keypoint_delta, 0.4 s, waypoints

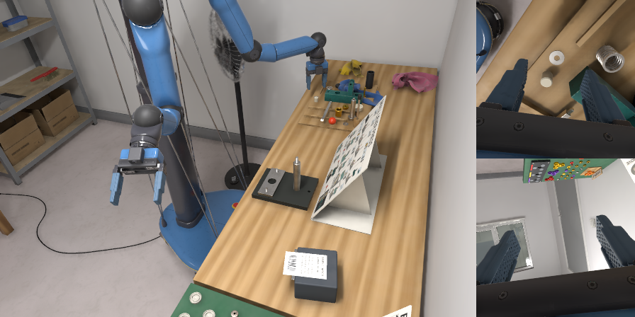R -297 580 620, -6 42 -90, 100 0 -7, 94. L 300 861 1635, 0 100 0, 99 0 11, 66. Base. Camera 1717, -6 61 79, 100 10 0

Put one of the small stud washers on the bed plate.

R500500500 L500500500473500497528500503 B500500500
